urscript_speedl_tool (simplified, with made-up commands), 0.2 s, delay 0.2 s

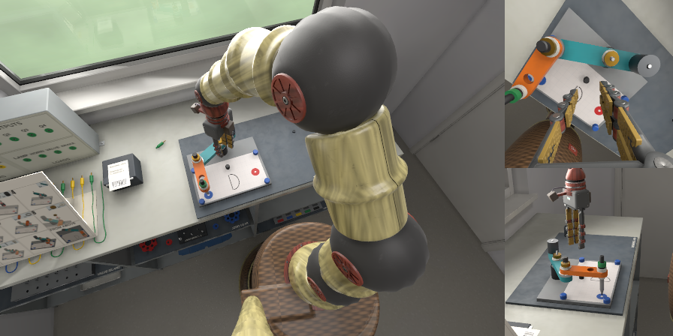R -102 710 430, 0 100 0, 48 0 88, 39. Camera 875, 0 90 44, 100 0 0

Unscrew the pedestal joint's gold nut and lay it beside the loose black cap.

speedl(in_tool([0.110, 0.077, 0.015, 0.01, -0.04, 0.49]), a=5)
rq_move(179)
